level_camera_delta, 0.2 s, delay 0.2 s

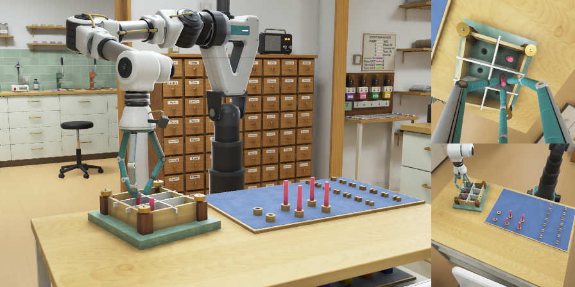R -185 295 1124, -1 100 -4, -91 -3 -42, 21, tips 0 -17 199, 15 9 199, -14 8 199. Base. Camera 1145, 0 16 99, 100 0 0

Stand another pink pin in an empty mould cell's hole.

R546464513500498501504t500499501i501500500m497501500 B500500500
